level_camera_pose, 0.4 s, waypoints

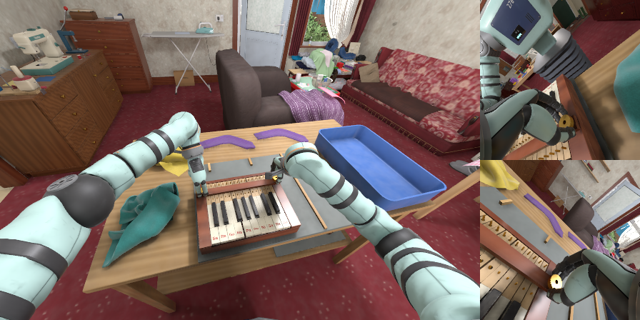R 144 458 397, 1 100 1, -6 -1 100, 21, tips 11 23 104, 21 56 106, 5 57 105. L -113 458 335, 0 100 0, -49 0 87, 20, tips 15 -21 105, 20 -56 106, 4 -52 105. Base. Head -12 33. Camera 547, 2 69 72, 100 -4 0
R536614349501600501494499600021t500500500i500500500m500500500 L472615334500600500451500587020t500500500i500500500m500500500 B500500500 E500500

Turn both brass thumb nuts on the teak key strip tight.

R536614349500600500446500584032t501495500i499506499m500506500 L471615334500600500415500553033t500505500i500494500m501490500 E501500
